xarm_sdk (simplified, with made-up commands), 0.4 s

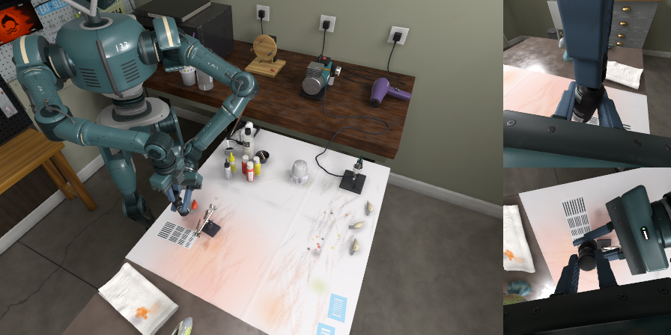R 503 108 971, 0 -1 -100, -75 66 -1, 24. L 515 110 911, 85 -41 -33, -49 -83 -24, 30. Camera 1151 163 1723, -65 21 -73, 32 95 -2
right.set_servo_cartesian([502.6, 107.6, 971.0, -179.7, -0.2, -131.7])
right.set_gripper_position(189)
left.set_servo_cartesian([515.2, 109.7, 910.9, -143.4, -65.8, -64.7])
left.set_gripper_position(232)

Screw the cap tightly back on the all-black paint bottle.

right.set_servo_cartesian([502.5, 107.7, 969.9, -179.7, -0.2, -131.7])
right.set_gripper_position(138)
left.set_servo_cartesian([517.6, 113.1, 916.3, -144.7, -66.7, -63.7])
left.set_gripper_position(158)
